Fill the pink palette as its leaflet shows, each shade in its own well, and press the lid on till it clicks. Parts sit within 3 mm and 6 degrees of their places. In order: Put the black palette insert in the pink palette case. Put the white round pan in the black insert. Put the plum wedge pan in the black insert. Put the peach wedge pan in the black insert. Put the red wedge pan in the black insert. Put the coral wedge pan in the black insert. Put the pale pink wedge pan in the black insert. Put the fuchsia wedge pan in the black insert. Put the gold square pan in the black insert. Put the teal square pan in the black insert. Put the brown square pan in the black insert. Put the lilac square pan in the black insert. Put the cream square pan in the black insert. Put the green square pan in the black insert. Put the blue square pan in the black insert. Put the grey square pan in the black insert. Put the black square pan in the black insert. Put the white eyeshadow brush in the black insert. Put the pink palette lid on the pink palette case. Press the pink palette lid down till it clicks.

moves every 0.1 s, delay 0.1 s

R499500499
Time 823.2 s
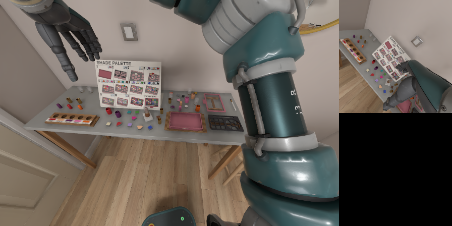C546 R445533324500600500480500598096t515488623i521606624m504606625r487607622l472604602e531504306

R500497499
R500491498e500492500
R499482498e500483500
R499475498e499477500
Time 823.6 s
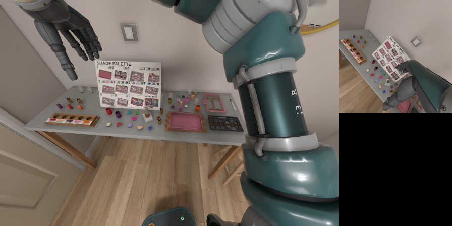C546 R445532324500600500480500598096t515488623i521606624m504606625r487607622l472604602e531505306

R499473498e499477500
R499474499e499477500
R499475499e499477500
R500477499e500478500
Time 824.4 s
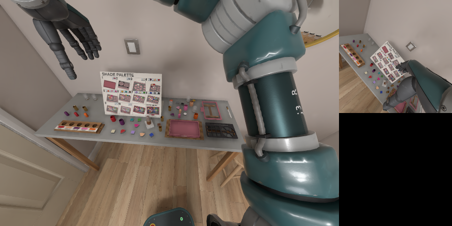C546 R445532324500600500480500598096t515488623i521606624m504606625r487607622l472604602e531504306

hold
hold
hold
hold
Rm500499500
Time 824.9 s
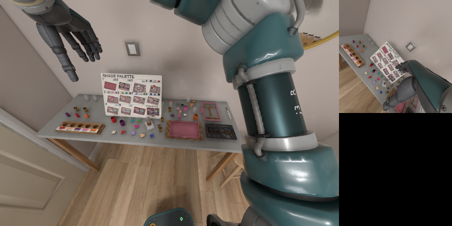C546 R445533324500600500480500598096t515488623i521606624m504606625r487607622l472604602e531504306

Ri498500500m500488501r500494501l500499500
Ri496500500m500457488r500467498l502482507
Ri495500500m502442464r502438474l505451500
Rm502455454r502444453l507437475
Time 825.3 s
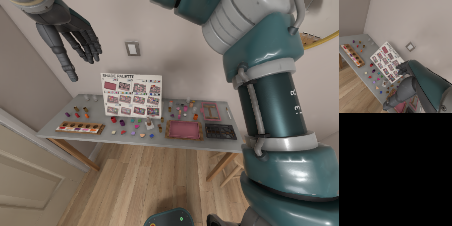C546 R445533324500600500480500598082t515488623i517606624m504564613r487571618l474583609e531504306

Ri498500500m502480465r503468451l505456455
Rl503483458
Rm500498493r500499491l500499479
Rm500499495r501500498l501500496
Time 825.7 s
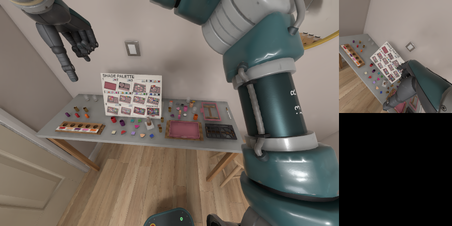C546 R445533324500600500480500598072t515488623i516605624m506544578r490539570l478538562e531504306

R500500499r501500498l501500498
R503501503500502500500
R509503512500504501500r500500498
R517506524500508502500
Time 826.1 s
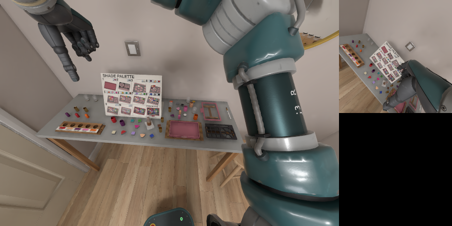C546 R447534327500600500482500598072t515488623i516605624m506543574r491539568l479538560e533505307

R526510535501512504500r500501499l500501499
R536515543501515504500
R546521549500517504500r500501499e537516511
R555528554500520504500e542519510
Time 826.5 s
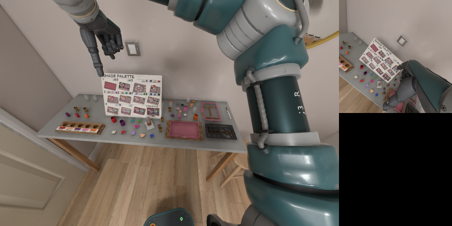C546 R458538341495600501498499600072t515488623i516605624m506543574r491540567l479539559e540509310

R564534556500523504500e547523508
R574542554500525504500e550528507
R582549550500525503500e554531503
R589556543500526501500e555532498
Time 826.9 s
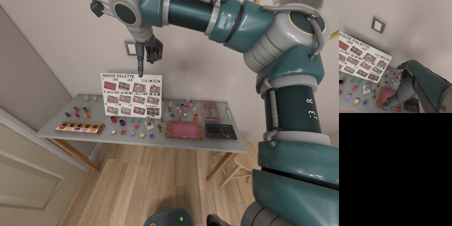C546 R486553363490599503531501595072t515488623i516605624m506543574r491540567l479539559e559517313

R593561534499526500500e554534493
R596565523499526499500e554534487
R596568511499525499500e552534482
R594568500498524498500e550533477
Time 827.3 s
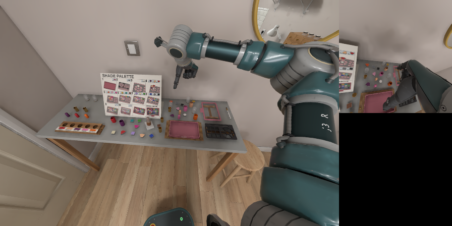C546 R529583376491599505566502575072t515488623i516605624m506543574r491540567l479539559e587534308

R589565490497522498500e545531474
R582561481497520497500e540527472
R574555475498518497500e535524471
R564549472498516497500e529519472
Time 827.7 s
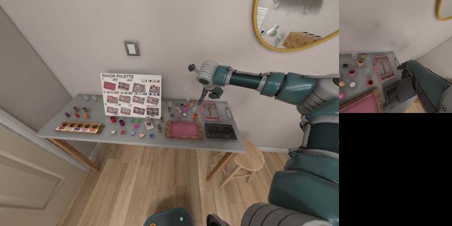C546 R560606371495600503583502556072t515488623i516605624m506543574r491540567l479539559e600543300

R554542471497513497500
R543533473497511497500
R533525477498508498500
R521516483499506499500
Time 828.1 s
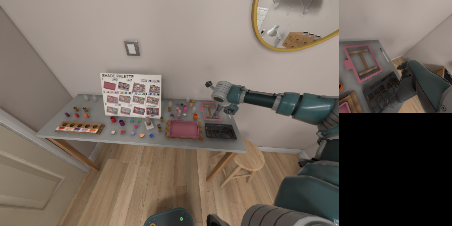C546 R581622360499600500592501540072t515488623i516605624m506543574r491540567l479539559e610550289

R511508490
R503502496500501499500
hold
hold
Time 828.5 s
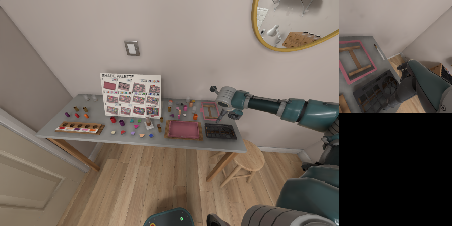C546 R586625357500600500593500537072t515488623i516605624m506543574r491540567l479539559e613552285

hold
hold
R499498498
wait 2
R499499498
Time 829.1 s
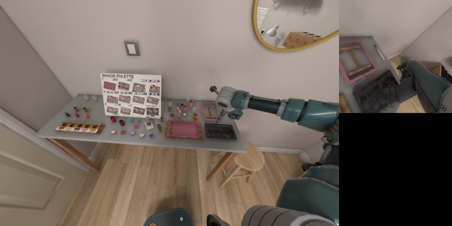C546 R586625357500600500593500537072t515488623i516605624m506543574r491540567l479539559e613552285

hold
Rt500501500i500499500
R499508499t500506502i500494502
R499521499t500511501i500489501
R499531499500501500500t500515501i500485501
R499535499i500488500e493506510
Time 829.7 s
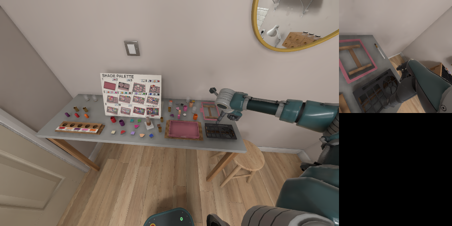C546 R586629357500600500593500537063t515493624i516600626m506543574r491540567l479539559e612553286

R499531499t500510500i500490500
R499525499t500511500i500490500
R499515498t500506500i500494500r499500499
R499506498t500499500i499500500
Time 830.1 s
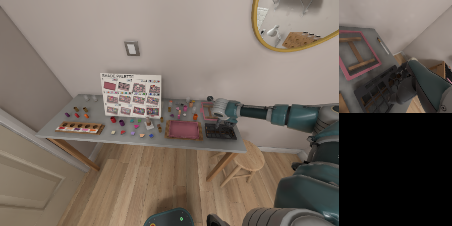C546 R586643356500600500593500536038t515510625i516582626m506543574r491540567l479539559e610556290

Rt500502500i500498500
Ri500498500
Ri500497500
Ri500497500
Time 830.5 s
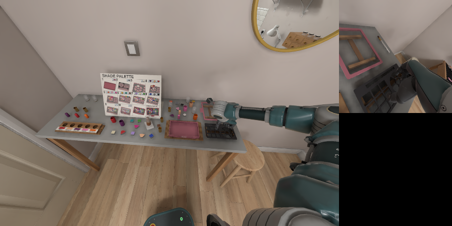C546 R586644356500600500593500536034t515513625i515580626m506543574r490540566l479539559e610557290

Rt500499500i500499500
Rt500503500i500496500
Rt500502500i500501500
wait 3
R501501499
R502503499
R503505498
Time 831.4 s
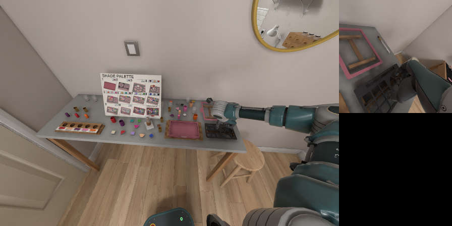C546 R586644356500600500593500536032t515514625i515579626m506543574r490540566l479539559e610557290

R503505498
R503504498
R503504498500499500500
R503505498
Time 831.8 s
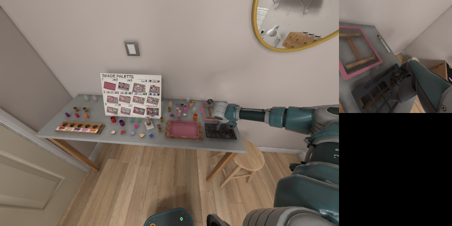C546 R587646356500600500593500536032t515514625i515579626m506543574r490540566l479539559e610557290

R503505498
R502504499
R502504499
R502504499
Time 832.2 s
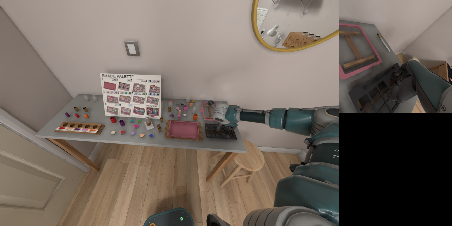C546 R589648356500600500593500537032t515514625i515579626m506543574r490540566l479539559e610558290

R501505498
R500505498
R499505499
R499504499
